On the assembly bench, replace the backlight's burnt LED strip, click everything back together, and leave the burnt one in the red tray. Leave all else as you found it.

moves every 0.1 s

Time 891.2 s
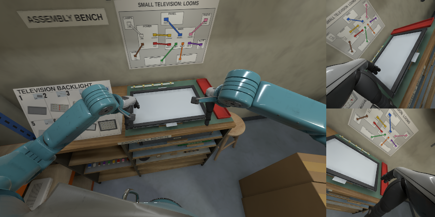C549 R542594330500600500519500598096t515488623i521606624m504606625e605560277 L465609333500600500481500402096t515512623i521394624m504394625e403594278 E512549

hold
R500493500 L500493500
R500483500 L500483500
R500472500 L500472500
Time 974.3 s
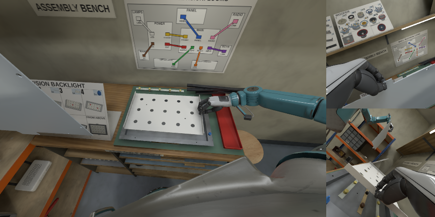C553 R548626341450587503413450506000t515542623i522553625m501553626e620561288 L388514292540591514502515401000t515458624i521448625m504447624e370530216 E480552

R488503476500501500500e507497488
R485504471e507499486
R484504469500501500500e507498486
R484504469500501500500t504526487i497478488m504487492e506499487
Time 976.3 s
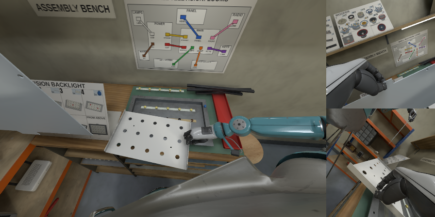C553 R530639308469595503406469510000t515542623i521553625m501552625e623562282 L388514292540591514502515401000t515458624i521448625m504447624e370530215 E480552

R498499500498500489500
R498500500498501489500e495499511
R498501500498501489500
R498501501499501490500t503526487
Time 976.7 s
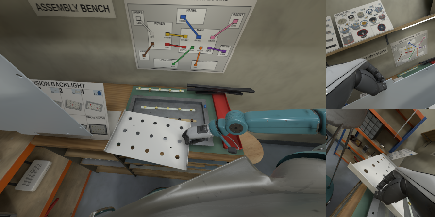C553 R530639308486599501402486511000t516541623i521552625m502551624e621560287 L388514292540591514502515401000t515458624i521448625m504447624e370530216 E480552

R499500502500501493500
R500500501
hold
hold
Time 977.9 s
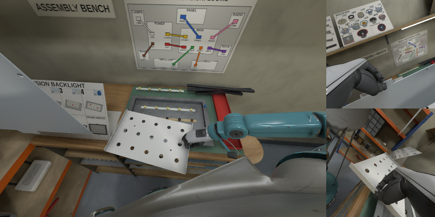C553 R530639303490600501401490512000t515541623i521552625m502550624e621562286 L388514292540591514502515401000t515458624i521448625m504447624e370530216 E480552

hold
hold
Rt501521491i498484493m503491495
Rt500507498i499494498m501497499
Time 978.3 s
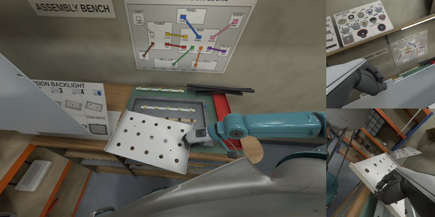C553 R530639303490600501401490512000t517540624i525551625m503550624e621562286 L388514292540591514502515401000t515458624i521448625m504447624e370530216 E480552

Rt499500500i498501500m500501500
Rt498500499m499502500
Rt499499499i499503500m499502499
Rt500499499i500503499m499502499
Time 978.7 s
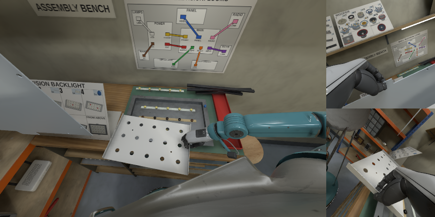C553 R530639303490600501401490511001t515538624i521554625m501553624e621562286 L388514292540591514502515401000t515458624i521448625m504447624e370530216 E480552

Rt500495500i500506500m499507500
Rt500494500i500506500m501508500
Rt500495501i500505501m501506501
Rt500498501m502503501
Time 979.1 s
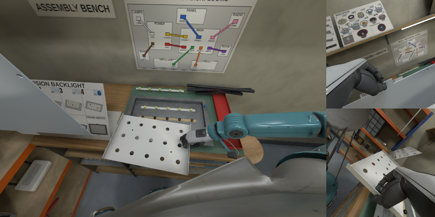C553 R530639303490600501401490511013t515532624i521560625m502561625e621562286 L388514292540591514502515401000t515458624i521448625m504447624e370530216 E480552

R500498501m502501501
R501490503
R501481504
R501478501
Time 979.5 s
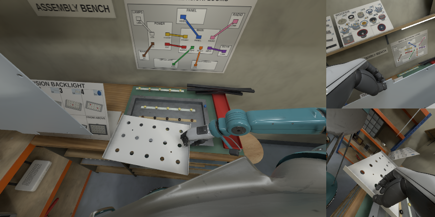C553 R530635304490600501401490511014t515532625i521561625m504561625e622559287 L388514292540591514502515401000t515458624i521448625m504447624e370530216 E480552

R500480496
R500488496
hold
hold
hold
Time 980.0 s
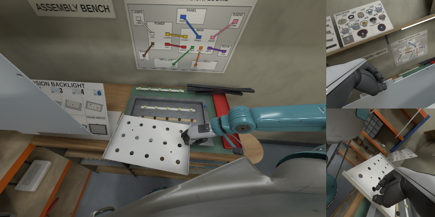C553 R530629303490600501401490511014t515532625i521561625m504561625e623555287 L388514292540591514502515401000t515458624i521448625m504447624e370530216 E480552

Rt500499500i500503500
Rt499490502i499513503m501493494
Rt499474502i497529502m502482476
Rt500466500i496536499m502482460
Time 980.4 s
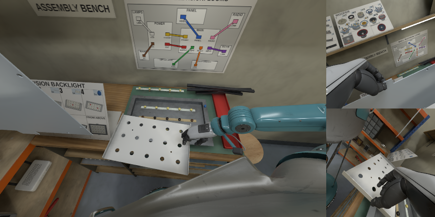C553 R530629303490600501401490511033t514516627i520581628m505548610e623555287 L388514292540591514502515401000t515458624i521448625m504447624e370530216 E480552

Rt501466497i495531496m502490462
Rt501477496m501500474
Rt500488497m500501488
Rm500501494
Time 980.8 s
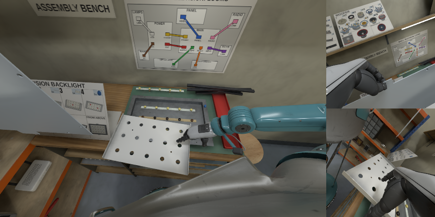C553 R530629303490600501401490511070t515489623i516603625m506543576e623555287 L388514292540591514502515401000t515458624i521448625m504447624e370530216 E480552

Rm500500498
R498500504t500509501i500493501
R494500510499500499500t500515502i500488501
R490500518t500515499i500489500
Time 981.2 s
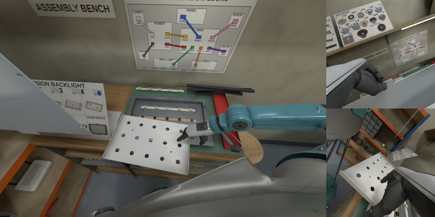C553 R528629306491600500401491511055t515498625i516593627m506544574e622557287 L388514292540591514502515401000t515458624i521448625m504447624e370530216 E480552

R486500525498501499500t500512493i500494498
R483500530498501499500t500511486i500493490
R482500532498501498500t501511484i500489483
R482500533498501498500t501510488i501489484
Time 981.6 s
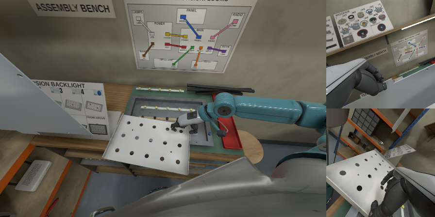C553 R521630318493600497401494513033t516514610i516580613m506544574e615566293 L388514292540591514502515401000t515458624i521448625m504447624e370530216 E480552

R482500533498501498500t501513494i501490491
R481501533499501498500i501490497
R481501533499501498500t500504499i500494499
R482500532498501499500i500495500
